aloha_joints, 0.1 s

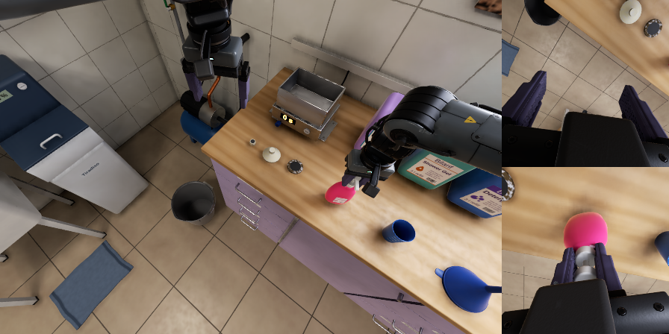R joints 112 33 -121 95 -70 17 151, 523 -216 1028, 0 0 -100, 0 -100 0, 25. L joints 136 13 -131 77 -75 49 145, 558 151 1239, 0 0 -100, 0 -100 0, 94. Torso joints 456. Base. Camera 223 13 1571, 46 10 -88, 21 -98 0
[2.367, 0.219, -2.279, 1.346, -1.303, 0.855, 2.530, 1.00, 1.960, 0.568, -2.120, 1.663, -1.216, 0.296, 2.628, 0.27, 0.456, 0.000, 0.000, 0.000]

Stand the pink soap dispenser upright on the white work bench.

[2.366, 0.219, -2.279, 1.346, -1.303, 0.856, 2.529, 1.00, 1.958, 0.568, -2.120, 1.663, -1.215, 0.294, 2.628, 0.16, 0.457, 0.000, 0.000, 0.000]
